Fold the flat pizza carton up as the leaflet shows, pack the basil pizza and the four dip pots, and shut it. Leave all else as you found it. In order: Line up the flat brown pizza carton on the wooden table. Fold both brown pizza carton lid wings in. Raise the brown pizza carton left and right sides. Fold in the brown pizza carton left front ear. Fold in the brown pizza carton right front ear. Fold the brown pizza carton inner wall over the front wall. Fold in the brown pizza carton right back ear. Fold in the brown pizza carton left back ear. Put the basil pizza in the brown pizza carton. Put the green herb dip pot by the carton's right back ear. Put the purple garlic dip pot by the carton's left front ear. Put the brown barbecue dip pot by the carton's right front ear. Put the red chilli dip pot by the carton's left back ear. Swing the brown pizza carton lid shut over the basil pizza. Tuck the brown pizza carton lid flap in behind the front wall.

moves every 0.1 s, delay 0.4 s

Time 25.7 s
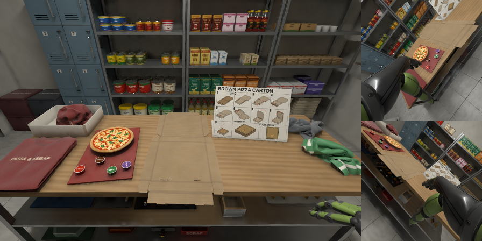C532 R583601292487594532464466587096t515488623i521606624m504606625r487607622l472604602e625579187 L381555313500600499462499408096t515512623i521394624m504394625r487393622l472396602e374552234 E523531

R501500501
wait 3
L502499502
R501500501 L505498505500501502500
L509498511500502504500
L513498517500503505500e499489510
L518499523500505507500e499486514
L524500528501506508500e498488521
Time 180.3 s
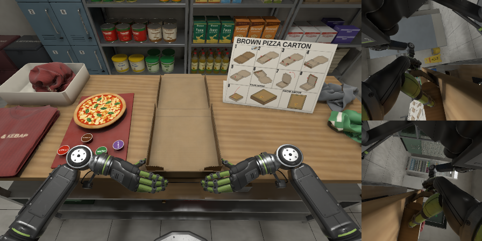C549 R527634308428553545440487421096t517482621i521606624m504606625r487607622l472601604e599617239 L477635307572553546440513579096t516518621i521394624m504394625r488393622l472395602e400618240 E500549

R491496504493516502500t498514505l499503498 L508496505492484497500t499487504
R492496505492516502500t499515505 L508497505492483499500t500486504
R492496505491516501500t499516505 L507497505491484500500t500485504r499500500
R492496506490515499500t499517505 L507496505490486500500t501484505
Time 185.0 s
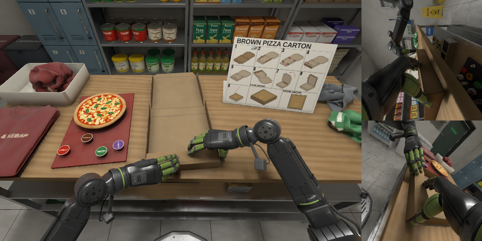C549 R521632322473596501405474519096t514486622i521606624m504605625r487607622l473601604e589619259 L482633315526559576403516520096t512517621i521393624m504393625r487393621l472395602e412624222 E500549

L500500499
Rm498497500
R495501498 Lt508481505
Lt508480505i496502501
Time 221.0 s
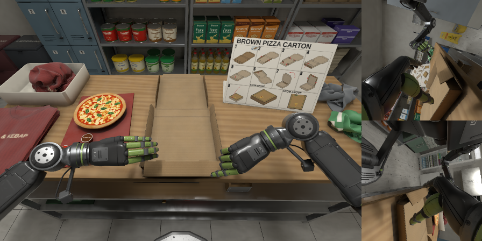C549 R533619309455583533429490430070t515488623i516602625m506543575r490540566l479539560e611602257 L469613313557565551418549530096t515512623i521396625m504394625r488393622l472395602e379598238 E500549

R498525499 L503525499
R495520499501500500500 L505520499
R491511499 L509511500
R486503500 L514503500
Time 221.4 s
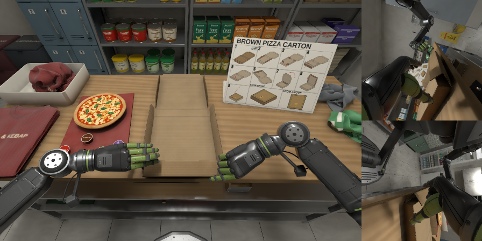C549 R534630310455583533429490430070t515488623i516602625m506543575r490540566l479539560e610605253 L469625314557565551418549530096t515512623i521396625m504394625r488393622l472395602e383603236 E500549

R483498500500501498500 L516498499501499501500
R483497500500502496500 L516497499502499502500
R484497500500503495500 L515497499503499503500
R485496500500503494500 L514497499503499503500
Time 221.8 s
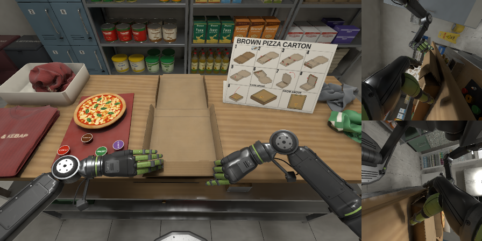C549 R530636310455583534429490430070t515488623i516602625m506543575r490540566l479539560e607608253 L472630314557565551418549530096t515512623i521396625m504394625r488393622l472395602e386607236 E500549

R490497500500502496500t499503501 L509497499e498498505
L504498499t500494502
Rt496506502 L501499499500500500500t500492503
Rt496507502 Lt500490503
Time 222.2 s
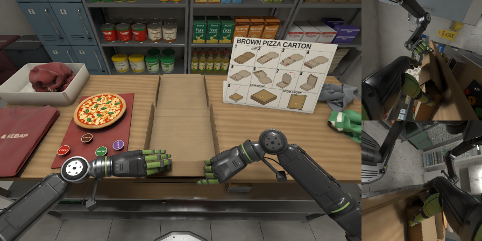C549 R523635310463586535426495433074t517484622i516602625m506543575r490540566l479539560e604610257 L478630314553565554415544530096t515517621i521396625m504394625r488393622l472395602e387607239 E500549

Rt495508503 Lt500489503
Rt494509503 Lt501489503
Lt501489503
Rt493510503 Lt501489503
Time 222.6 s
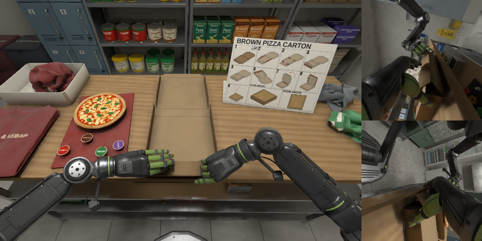C549 R523635310464586536425496434074t518484622i516602625m506543575r490540566l479539560e603610258 L479630314552565555415543530096t515517621i521396625m504394625r488393622l472395602e387606240 E500549

Rt493511503 Lt500488503
Rt493512503
Rt492513503 Lt500488503
Rm499500500 L503499498t500489503
Rt492513503 Lt500490502
Rt492514503 Lt500491502
Rt492514503 Lt500492502
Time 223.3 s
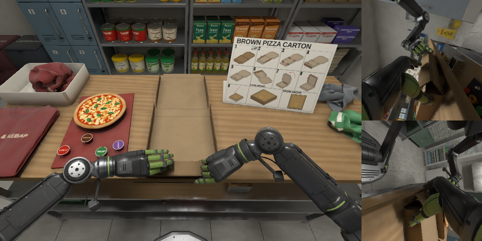C549 R523635310465586536425496434073t517485622i516602625m506543575r490540566l479539560e603610258 L479630314552565555415543529096t515514622i521396625m504394625r488393622l472395602e386606239 E500549

R496499500498502500500t491515504m500501500 Lt500494501
R493499502496507499500
R491498504495511498500t491516504
R490498504494514497500m501500500
R490498505493514497500 L504499498501500499500
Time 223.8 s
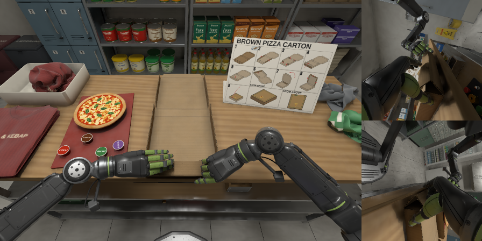C549 R523635310465587536424496435073t516485622i516602625m506543574r490540566l479539560e603610258 L479630314552566555415543529096t515514622i521396625m504394625r488393622l472395602e386606239 E500549

R491498506492514498500t494515503 L505499497502500499500t500491502
R492497506492514499500i499504498 L506500497503500499500
R492497506492513499500t496514503i499505498 L506500497503499499500
R493497505493511500500i498505498m500499501 L506499497502499499500
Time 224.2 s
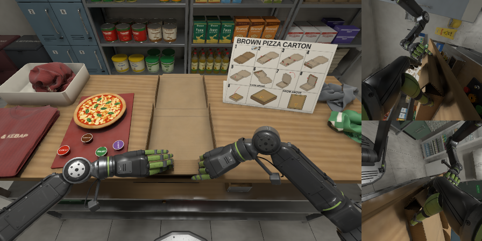C549 R521635312475591534413495450071t513488623i516602625m506544574r490540566l479539560e601611259 L478630314551566556414542529096t515517621i521396625m504394625r488393622l472395602e386606239 E500549

R494498502t499514503i498506497 L506499497501500499500
Rt500514504
R496499499500500500500t501514504i497505498 Lt502489503
R496499499t501513504
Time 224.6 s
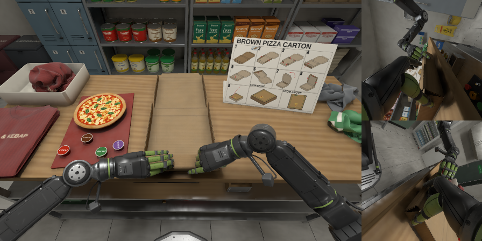C549 R520634315484595527405492470071t511488623i516603625m507544574r490540566l479539560e598612261 L478630314549563560413540529096t513518620i521396625m504394625r488393622l472395602e386606238 E500549

Rt502514504i497505498 Lt503489503
Ri497504498
hold
Rt501514504
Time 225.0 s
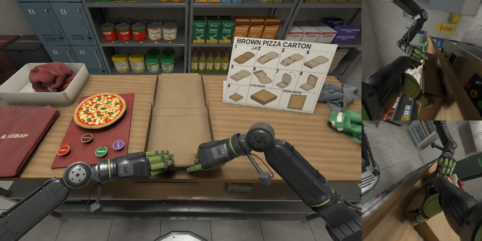C549 R520634315485595526404492473072t512487622i516605624m507543575r490540566l479539560e598612261 L479630314548563561412539528096t513519620i521396625m504394625r488393622l472395602e386606238 E500549

Ri497501499 Lt503488503
Ri496500500
Rt500515504i496499500 Lt503487504
hold
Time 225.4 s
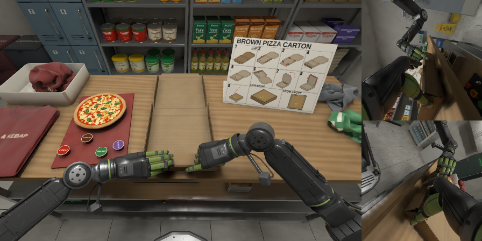C549 R520634315485595526404492473074t514487623i516608623m507543575r490540566l479539560e598612261 L479630314548563561412539528096t514519620i521396625m504394625r488393622l472395602e386606238 E500549

Ri497499500 Lt503487504
Ri497498500
L505499497t504486504
Ri497498500 Lt504485504
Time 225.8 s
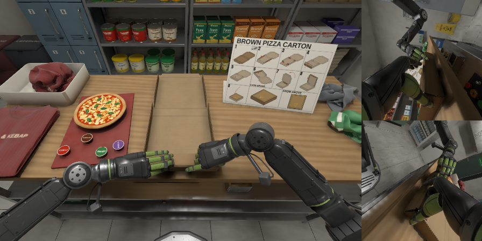C549 R520634315485595526404492472073t515488623i515608623m507543575r490540566l479539560e598612261 L479630314548563561412539528096t514519620i521396625m504394625r488393622l472395602e386606238 E500549

Ri497498501
Ri497497501
Rt499516504
Lt502488503
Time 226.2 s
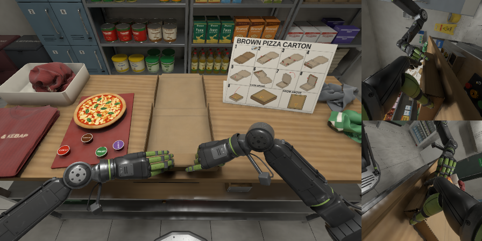C549 R520634315485595526404492472073t515487623i515607623m507543575r490540566l479539560e598612262 L479630314548563561412539528096t514519620i521396625m504394625r488393622l472395602e386606238 E500549

hold
Rt499516504 Lt502489503
Rt499515504i498497501 Lt502490502
hold
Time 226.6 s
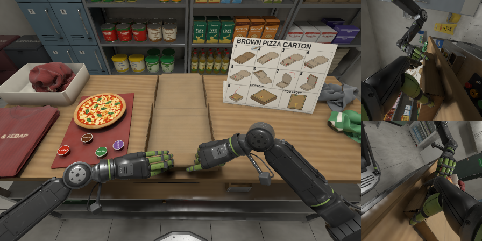C549 R520634315485595526404492472073t516487623i515606623m507543575r490540566l479539560e598612261 L479630314548563561412539528096t515518621i521396625m504394625r488393622l472395602e386606238 E500549

Lt502490502
hold
Rt498515504 Lt502490503
Lt502489503
hold
Rt498514503
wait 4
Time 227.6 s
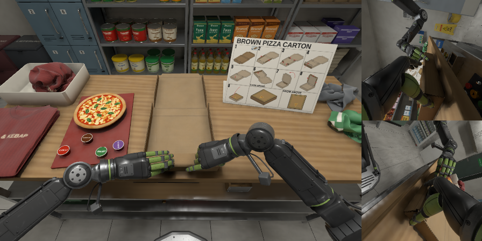C549 R520634315484595526404492472073t515486623i515606624m507543575r490540566l479539560e598612261 L479630314548563561413539529096t514519620i521396625m504394625r488393622l472395602e386606238 E500549

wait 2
Lt501488503
Ri499499500
Rt500513504i499500500
Rt500514504
Rt500515504
Rt499517504
Rt499517504
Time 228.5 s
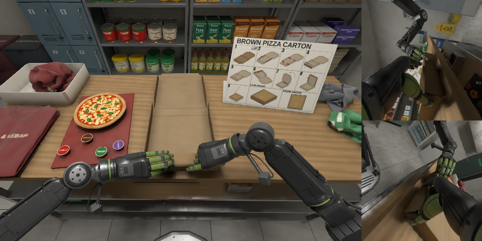C549 R520634315484595526404492472072t515487622i515605624m507543575r490540566l479539560e598612261 L479630314548563561413539529096t515518621i521396625m504394625r488393622l472395602e386606238 E500549

Rt499516504i498499500
hold
Rt499516504
hold
Rt498518504
hold
Rt498518504
hold
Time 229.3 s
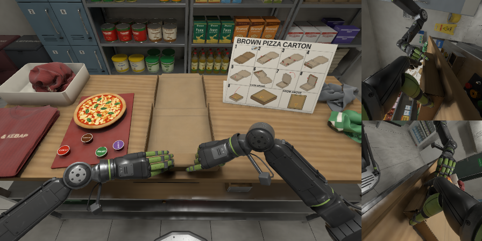C549 R520634315484595526404492472073t516486622i516605624m507543575r490540566l479539560e598612261 L479630314548563561412539528096t514518621i521396625m504394625r488393622l472395602e386606238 E500549

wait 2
Rt498516504
Rt497515503
Ri497500500
hold
Rt498515503
Rt498514503
Rt498513503i498499500
Rt498512503
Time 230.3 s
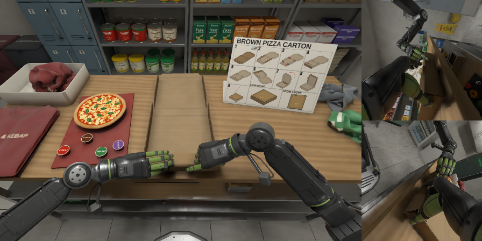C549 R520634315484595526404492473071t515489623i515606623m507543575r490540566l479539560e598612261 L479630314548563561412539528096t514518621i521396625m504394625r488393622l472395602e386606238 E500549

hold
Rt498512503
hold
Rt499512503i499499500 Lt502487503
hold
Lt502487503
Rt499512503 Lt502487504
Rt498511503
hold
Rt498510502 Lt503486504
Rt499510502
Ri498499500 L504500497501500499500
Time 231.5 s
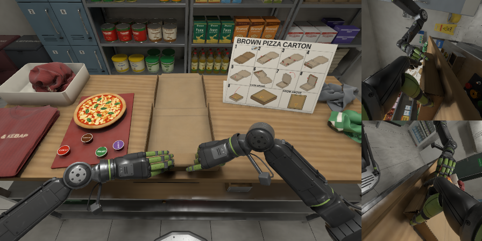C549 R519634315484595526404492473072t515487623i515605624m507543575r490540566l479539560e598612261 L479630314548563561413539529096t514519620i521396625m504394625r488393622l472395602e386606238 E500549

R496499500499502500500t499509502i498498500 L506503497506498502500
R496499501499503500500t499507501i498497500 L508505496512495505500t502488503
Rt498505501i498496501 L509506495514494507500
R496498500500502501500t499505501i498494502 L510506495513494507500t501489502
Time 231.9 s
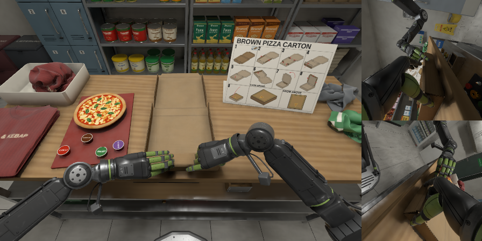C549 R520634315484595526404492473072t515487622i515605624m507543575r490540566l479539560e598612261 L479630314548563562412539528096t515517621i521396625m504394625r488393622l472395602e386606237 E500549

R496498500i497493502 L511504498509491507500t500491502
R497498499499500502500i497493501 L510502500504489506500
R498495498497496506500i497494501 L507501501501492503500
R499492496495494512500i498494501 L504501501500496501500t498491503
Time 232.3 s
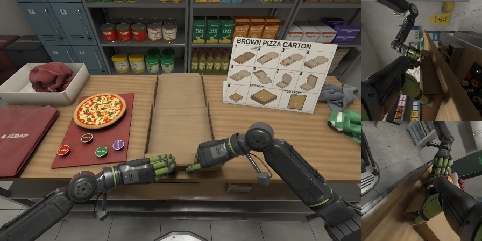C549 R520634316485596526403492475072t514486622i516603624m507543575r490540566l479539560e598613262 L480633314535554576407524526096t517516622i521395624m504394625r488393622l472395602e388608233 E500549

R499490498494497516500 Lt498491502i499500500m502500501
R500491500493502516500i500504500
R499492503492507512500i501509499 Lt499491502m502501501
R497495505490510507500t499509502i502509498
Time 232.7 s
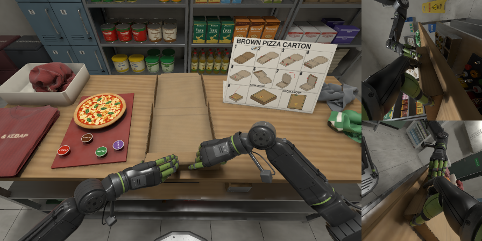C549 R520633316476595521406482471070t515484622i514596626m507543575r490540566l479539560e598612261 L481633315525552581403518518096t516516621i522394624m503393625r488393622l472395602e395614227 E500549

R495496506488513503500 Li498502501m502503501
R494497507487514501500
R494498507487513498500 Li498503501m503504501
R494499507487512496500t502509502 Lm503504500
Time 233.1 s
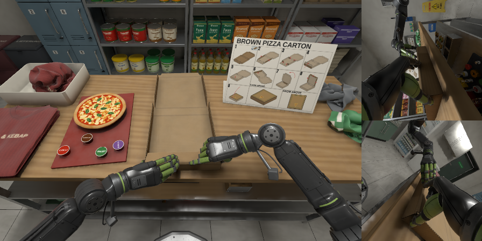C549 R521631317462591513408464482075t514483621i514603625m507543575r490540566l479539560e599613258 L481633315525552582403518518096t515514622i522392624m503392625r488393622l472395602e395614227 E500549

R493501506487511493500t503508502 Li498504501
R493502505488510492500t504508502 L503502499t500493502
R494500503493506495500t505507502 Lm503504501
Rt507507502i500502499 Lm504504501
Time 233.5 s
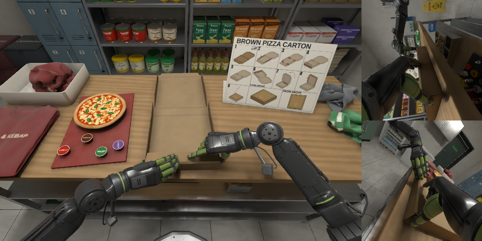C549 R520631321467594503406467507074t511484621i515603625m507543575r490540566l479539560e597613260 L481633315525552582403518518096t515514622i522393624m503392625r488393622l472395602e395615227 E500549

Rt507507502i499503499
Rt508507502 Li498504501
hold
Rt508507502 Lt499492501
